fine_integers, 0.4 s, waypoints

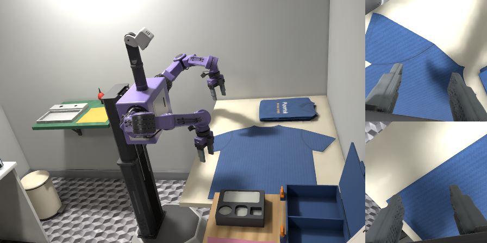R 390 -189 155, -1 0 -100, 42 91 0, 62. L 392 301 254, 9 -1 -100, 63 78 5, 62. Base. Camera 756 -1526 1068, -29 84 -45, 96 24 -17
39010,-18946,15504,-6703,-30620,-46,6206,39221,30123,25424,10226,28716,267,6206,0,0,0

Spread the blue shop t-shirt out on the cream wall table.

40397,-23490,11518,-9052,-30044,-6,5506,35949,25853,17201,15683,26582,140,5507,-2,0,-4
